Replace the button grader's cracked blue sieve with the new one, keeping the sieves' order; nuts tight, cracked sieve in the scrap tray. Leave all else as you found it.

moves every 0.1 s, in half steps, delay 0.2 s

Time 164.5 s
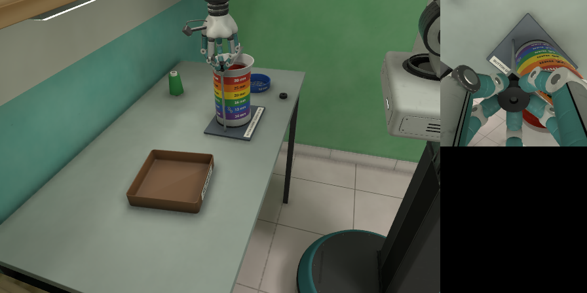C538 R500601481500600501543500590025t500478646i521494646m512517646r489516645l481493646e587493450

R503496500499394499500
R506496500499396499500
R506496500500396500500t500510495r504490494l513505493
R506496500500394500500
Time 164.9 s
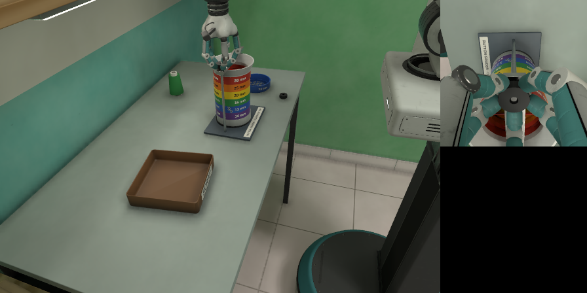C538 R500601482500600500465500594025t500479646i520494646m512517647r489517645l480494646e587493450

R506496500500394500500
R506496500500394500500
R506496500500394500500m492485491
R506496500501394499500
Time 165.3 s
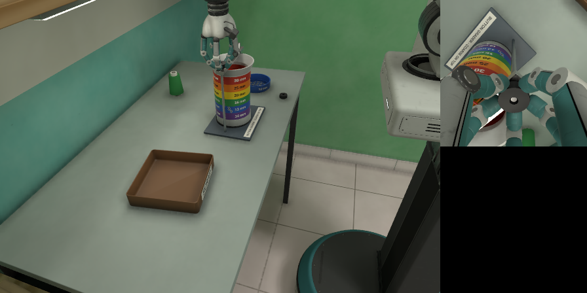C538 R500601481499600500405499531026t500479646i520495645m512518647r489517645l480494646e587493450

R506496500501394499500
R506496500499396499500
R507496501499396499500
R507496501500394500500i488502494m493484491l514506492
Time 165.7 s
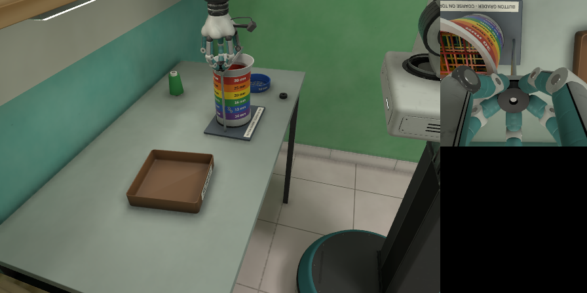C538 R500601481500600500407500463026t500479646i520495645m511518646r488517645l480494646e587493450

R506496500500394500500
R504496501501394499500
R506496503501394499500
R506496503500394500500
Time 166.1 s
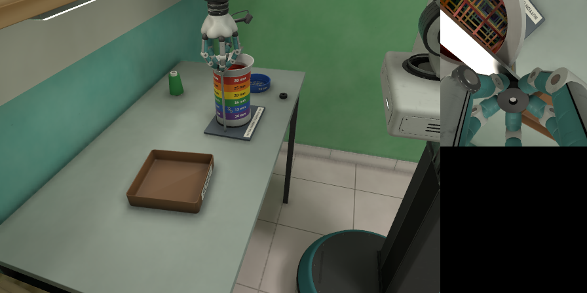C538 R500601481500600500461500408026t500479646i520495645m511517646r488516645l480494646e587493450

R506496503500396500500
R506496503500396500500
R504496501500394500500
R504496501500396500500m493484491r505491495l514508492
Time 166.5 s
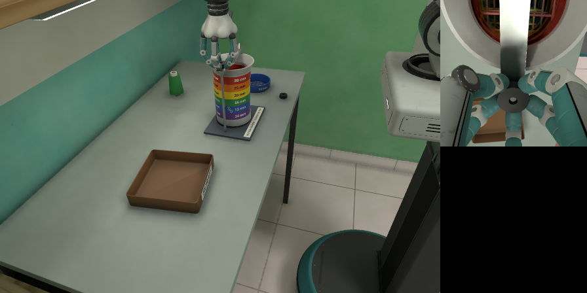C538 R500601481500600500539500408025t500478646i520494645m512517646r488516645l480494646e587493450

R504496501500426500500
R504496501500468500500
hold
hold
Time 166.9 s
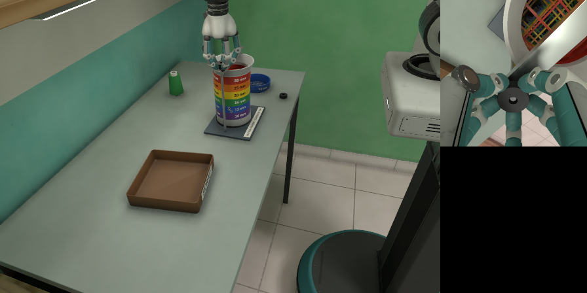C538 R500601481500600500586500448025t500478646i520494645m512517646r488516645l480494646e587493450

Rt500507497i492502496m495490494r503494497l509505495
R504496501500504500500t500502499i498501499m499497499r501499499l502501499
R504496501500508500500t500499500i501500500m500501500r500501500l499500500
R504496501500518500500m500501500r499501500
R503498503500554500500m500501500l499500500
